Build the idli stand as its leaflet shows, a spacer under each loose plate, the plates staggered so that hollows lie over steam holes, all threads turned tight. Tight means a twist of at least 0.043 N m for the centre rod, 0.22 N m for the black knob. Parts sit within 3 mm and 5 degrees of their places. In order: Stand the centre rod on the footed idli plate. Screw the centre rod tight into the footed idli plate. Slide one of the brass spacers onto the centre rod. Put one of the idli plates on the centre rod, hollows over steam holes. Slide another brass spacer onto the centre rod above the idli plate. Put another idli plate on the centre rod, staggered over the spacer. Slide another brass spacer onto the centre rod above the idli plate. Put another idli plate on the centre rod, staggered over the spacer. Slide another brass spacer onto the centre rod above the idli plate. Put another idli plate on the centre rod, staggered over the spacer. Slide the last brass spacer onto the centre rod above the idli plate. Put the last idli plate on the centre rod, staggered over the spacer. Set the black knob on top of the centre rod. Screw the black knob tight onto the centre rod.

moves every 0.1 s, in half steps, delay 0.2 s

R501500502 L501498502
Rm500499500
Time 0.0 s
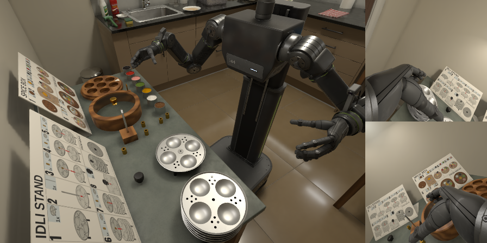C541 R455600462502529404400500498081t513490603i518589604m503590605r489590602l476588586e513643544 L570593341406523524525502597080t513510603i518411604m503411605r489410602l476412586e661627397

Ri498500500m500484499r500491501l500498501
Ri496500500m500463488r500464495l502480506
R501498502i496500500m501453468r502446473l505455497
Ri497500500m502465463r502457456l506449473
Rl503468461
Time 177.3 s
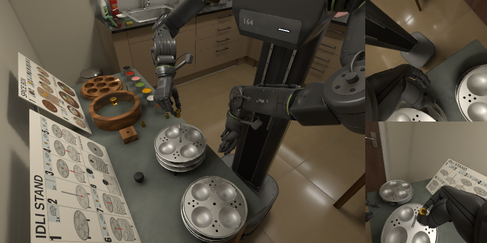C541 R493605379537591482456500410007t513524605i513549605m506538552r491536547l482535543e481571484 L532635361443570457448429453026t512480604i520441605m505442605r492467555l482467550e573549320

L515518409513492478500
L510528436
L508526458
L505518478501500497500
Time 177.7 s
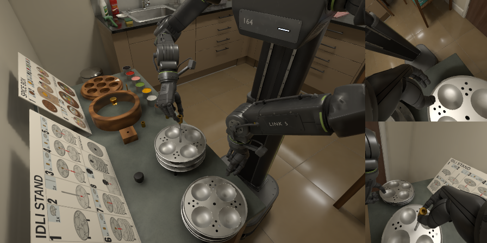C541 R495607377536591482456500410007t513524605i513549606m506538552r491536547l482535543e483575481 L536637343458583463439444443026t512480604i520441605m505442605r492467555l482467550e583542313

hold
hold
hold
hold
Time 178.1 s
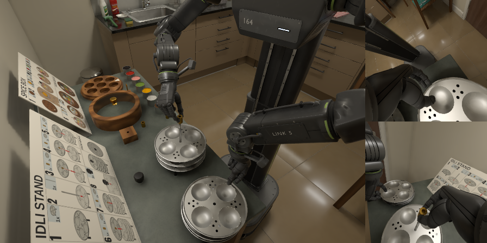C541 R495607377536591482456500410007t513524605i513549606m506538552r491536547l482535543e483575481 L536640339460584463439446443026t512480604i520441605m505442605r492467555l482467550e584543313

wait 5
R501498502 L501500502
L499500503
hold
hold
hold
R501500502 L503500501
R501504502 L503510501
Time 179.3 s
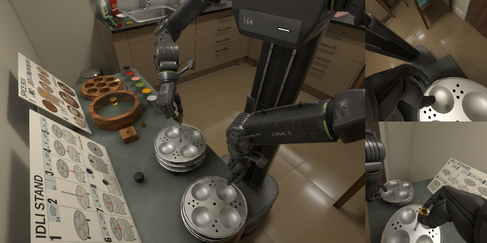C541 R495607377536591482456500410007t513524605i513549606m506538552r491536547l482535543e483574481 L536640339460584463439446443026t512480604i520441605m505442605r492467555l482467550e584543313

R500506504 L504522500
R500508504 L504532500
R501508502 L503534501
R501508502 L504530502
R503508501 L504522502
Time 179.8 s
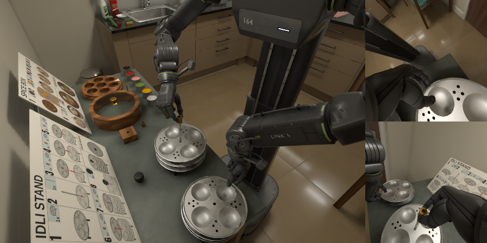C541 R494608377536591482456500410007t513524605i513549606m506538552r491536547l482535543e483574481 L536643339460584463438446443026t512480604i520441605m505442605r492467555l482467550e584545314

R503510501 L508514505
R503510501 L511508510
R503512501 L515502514
R501510502 L519500516
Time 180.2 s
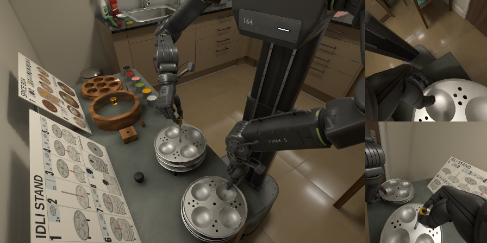C541 R494610377536591482456500410007t513524605i513549606m506538552r491536547l482535543e484575481 L536647339460584463438446443026t512480604i520441605m505442605r492467555l482467550e583548315

R501508502 L523500519
L524500521
L523500519e518514499
L520500518e521516499
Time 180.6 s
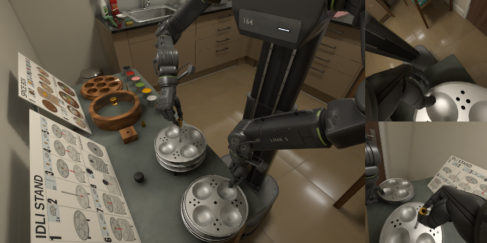C541 R494612377536591482456500410007t513524605i513549606m506538552r491536547l482535543e484575481 L539648341460584463439446443027t512481604i520441605m505442605r492467555l482467550e584549315

L515500514t501497500e519516500
R503498501 L512498512e512508500
hold
L505500504498498501500t500495499
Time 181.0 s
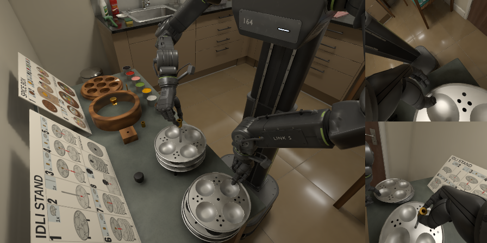C541 R494612377536591482456500410007t513524605i513549606m506538552r491536547l482535543e484576482 L542648344460584463439446443028t512482605i520441605m505442605r492467555l482467550e587551315

L499500498495500508500
L494498494489500513500
L490498492484500516500
L489496490482500520500t500497500
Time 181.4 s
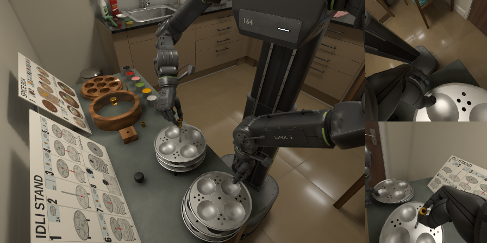C541 R494612377536591482456500410007t513524605i513549606m506538552r491536547l482535543e484575481 L542648344460583462439445443027t513481605i520441605m505442605r492467555l482467550e588551315

L488496488482500520500t500499500
L488496488482500520500t500502500
hold
hold
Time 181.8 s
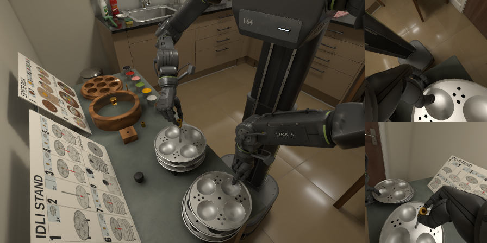C541 R494612377536591482456500410007t513524605i513549606m506538552r491536547l482535543e484576481 L540647342452575455445434448023t513477604i520441605m505442605r492467555l482467550e589552315

L499498498
hold
hold
hold
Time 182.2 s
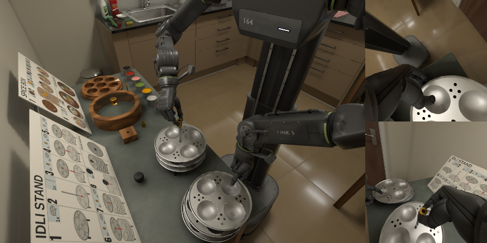C541 R494612377536591482456500410007t513524605i513549606m506538552r491536547l482535543e484575481 L539647341448570451449429452025t513479604i520441605m505442605r492467555l482467550e590553315

hold
R504508502 L503500501498502501500t500496500i500504500m500504500
R504518502
R503530501 L503500501498502501500i500504500m500504500
R503540501 Lt500497500i500504500m500504500
R501550502 Li500504500m500504500
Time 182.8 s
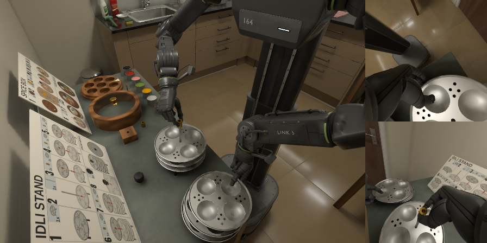C541 R494613377536591482456500410007t513524605i513549606m506538552r491536547l482535543e485576482 L539647341447569451449428453020t513477604i520444605m505444605r492467555l482467550e590553315

R501556502 Lt500497500i500504500m500504500
R501556502 Lt500497500i500505500m500504500
R503554501 Lt500497500i500505500m500504500
R503546501 Lt500497500i500505500m500499500
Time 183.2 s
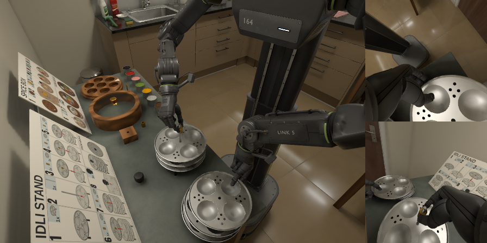C541 R494620377537591482456500410007t513524605i513549606m506538552r491536547l482535543e486578481 L539647341447569451449428453013t513474604i520449605m505449605r492467555l482467550e590553315

R504540502 Lt500497501i500505500m500499500
R501530502 Lt500497501i500502500
R501522502 Lt500496500i500500499
R501512502 Lt500494500
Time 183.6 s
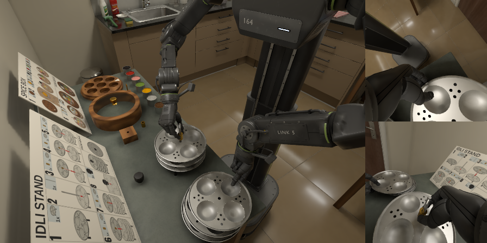C541 R494628377537591482456500410007t513524605i513549606m506538552r491536547l482535543e489580481 L539647341447569451449428453006t513471604i520453606m505450605r492467555l482467550e590553315

Lt500495498i499504499m500502499
Lt501487494i498509497m499507497r500499499l500500499
Lt502482491i497512496m499509496r500500497l501500498
hold
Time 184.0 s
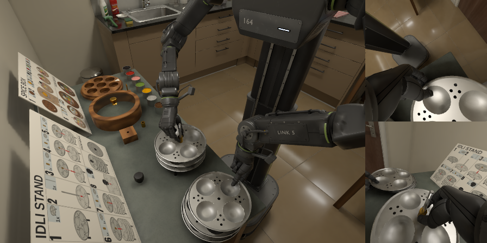C541 R494631377536591482456500410007t513524604i513549606m506538552r491536547l482535543e489580481 L539647341447569451449428453002t513466605i520453605m505450605r492467555l482467550e590553315

Lt502481491i497513495m500506497r500500498l501500498
Rt500509497i501490497 Lt503480490r500500498l500500498
Rt500503499i500497499 Li497514494r500500498l500500498
Rt500499500i500501500 Lt503479490m500506497r500500498l500500498
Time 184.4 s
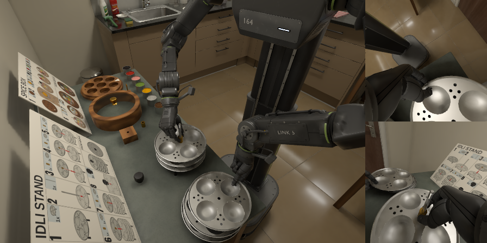C541 R494631377536591482456500410007t513525604i513549606m506538552r491536547l482535543e490581481 L539647341447569451449428453000t513465603i520455606m505455603r492466552l483467548e590553315

Ri500501500 Lt503476488i496516493m500508496r500500498
Rt500498500i500502500 Lt504473485i496517492m499509495r500500498l500499498
Rt501498500i500502500 Lt504472484i495518491m499510495r500499498
Rt501495500i500507499m500500501r500499501l500499501 Lt504475487i496517492m499508496l500499498
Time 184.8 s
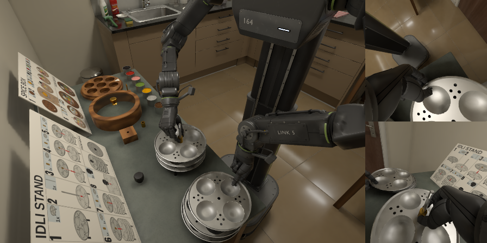C541 R494631377536591482456500410009t512523605i513551606m506538552r491536547l482535543e490581481 L539647341447569451449428453000t513464604i520455606m506455603r492467550l482467546e590553315

Rt500490500i500512499m500497503r500500503 Lt503481491i497513494m500505497
Rt500486500i500516500m500498506r500499505l500498504 Lt503477488i495514493m499506496r500499499l500499499
Rt500484500i500516500m500499507r500499503 Lt503474486i496516492m499508495
Rt500491500r500498504 Lt502480490i496513494m499505497
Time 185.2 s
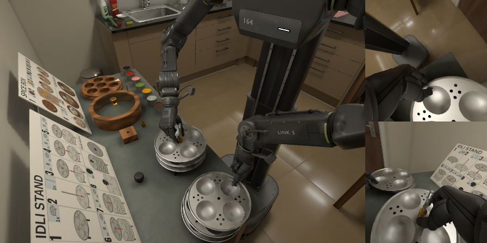C541 R494631377536591482456500410017t513518605i513558605m506537553r491535548l481534543e489581481 L539647341447569451449428453000t513465604i520455606m505455603r492466548l482466543e590553315

Rm499501504l501500504 Lt502477488i494513494m499506497r499499499
Rr500499503 Lt503479490
Rl501500502
Rm500500501l500500501 Lt502475487i492514493
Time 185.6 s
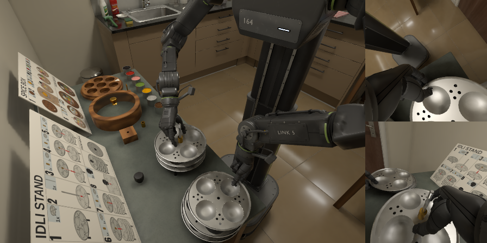C541 R494631377536591482456500410038t513504605i513573605m506536561r492534553l482533547e489581481 L539647341447569451449428453000t513465604i522456605m505455603r492465547l482465543e590553315

Lt503472484i492515492m500508496
R501498502 Lt503471483i492516491
R496494505 Li493517491
R486486508 Lt504475487i495517492m498507496
R470474516 Lt503481491i496514494m498505497r500499500
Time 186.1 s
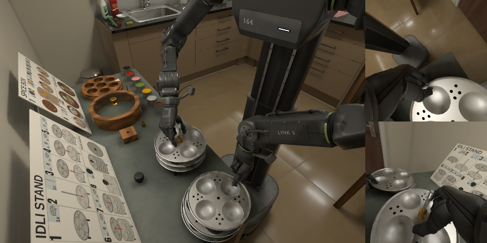C541 R494631377536591482456500410038t513504605i513574605m505537562r492533555l482533550e489581481 L539647341447569451449428453000t513464604i521456605m506455603r491464547l482465543e590553315

R456464524500498500500
R456466528500486500500
R463472532500472500500 Lt503477489i494515493m500506497
R471482536500452500500 Lt503474486i493516491m500507496
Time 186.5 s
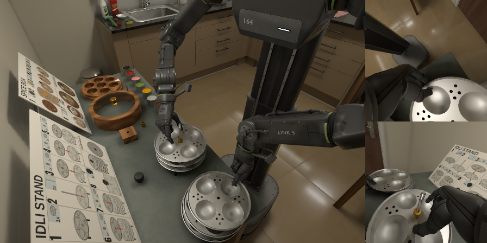C541 R491628379536591482456500410038t513504605i513574605m505537562r492533555l482533550e487578482 L539647341447569451449428453000t513465604i522456605m505455603r491464547l482465543e590553315

R476490542502438499500 Lt504472484i493518490m499509495
R481496546500426500500
R484498551500420500500
R490500553499416498500 Lt505475487i495517491m502507496
